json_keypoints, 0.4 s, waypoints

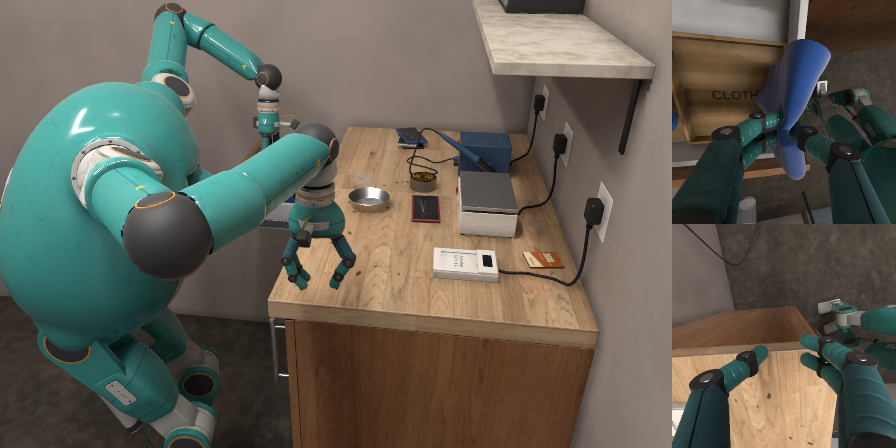R 373 -289 227, 1 -1 -100, -96 29 -1, 35, tips 0 -26 145, 12 25 146, -12 26 146. L 289 377 163, -5 -18 -98, -27 -95 19, 3, tips 0 12 146, 12 -8 146, -12 -8 146. Base. Camera 322 -1080 757, 9 88 -47, 99 -11 -1
{"right": {"points": [372.6, -288.5, 346.6, 399.5, -297.5, 226.9, 347.4, -281.5, 226.3], "thumb": [0.0, -26.2, 145.3], "index": [11.5, 25.3, 146.2], "middle": [-11.5, 25.6, 146.3]}, "left": {"points": [295.8, 398.6, 280.4, 286.2, 366.2, 164.7, 292.5, 388.3, 160.3], "thumb": [0.0, 12.1, 145.6], "index": [11.5, -8.4, 145.9], "middle": [-11.5, -8.4, 145.7]}, "base": [0.0, 0.0, 0.000]}

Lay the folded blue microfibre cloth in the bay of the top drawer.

{"right": {"points": [372.7, -288.3, 346.6, 399.5, -297.3, 226.9, 347.6, -281.3, 226.4], "thumb": [0.0, -26.1, 145.3], "index": [11.5, 25.1, 146.1], "middle": [-11.5, 25.2, 146.2]}, "left": {"points": [318.7, 482.2, 195.5, 308.3, 446.5, 81.0, 313.5, 465.3, 76.4], "thumb": [0.0, -11.8, 133.1], "index": [11.5, 8.7, 138.1], "middle": [-11.5, 8.3, 138.0]}}
